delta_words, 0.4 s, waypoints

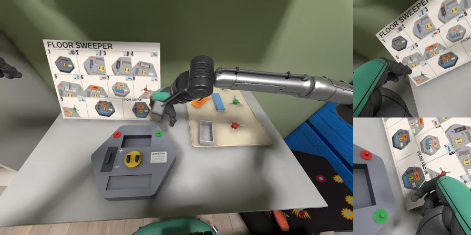R -37 337 296, -1 100 2, -75 -2 66, 41, tips 15 8 124, 15 86 126, 6 43 74, -10 40 66, -21 39 60. L -353 163 209, 0 100 0, 13 0 -99, 96, tips 15 12 123, 21 -106 124, 4 -106 125, -13 -107 122, -28 -104 102. Base. Head -7 37. Camera 448, 2 75 66, 100 -2 0

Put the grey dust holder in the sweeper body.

R right 115 down 1 away 13 ccw 29 close 1t500501500i500500500m500500500r500500500l500500500 L right 0 tipaway 0 B500500500
